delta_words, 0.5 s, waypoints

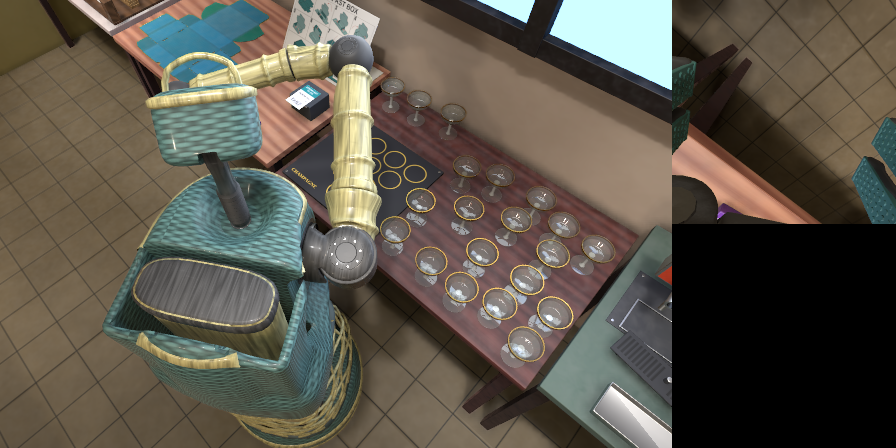R -459 1055 932, 0 100 0, -96 0 27, 112. Base. Camera 1279, -3 85 53, 100 3 0

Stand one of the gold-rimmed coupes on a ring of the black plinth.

R right 169 down 12 away 112 cw 19
